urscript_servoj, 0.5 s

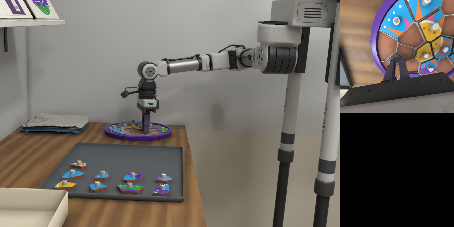R joints 91 85 -99 103 83 -82 2, 622 -312 776, 0 0 -100, 19 -98 0, 12. Torso joints 607. Base. Camera 730 1363 1184, -12 -97 -20, -99 11 4
servoj([1.5957, 1.4805, -1.7260, 1.8060, 1.4497, -1.4362, 0.0364])
rq_move(228)
set_torso([0.607])
set_base([0.000, 0.000, 0.0000])

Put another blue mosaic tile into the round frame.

servoj([1.5980, 1.4880, -1.7151, 1.8118, 1.4585, -1.4454, 0.0379])
rq_move(196)
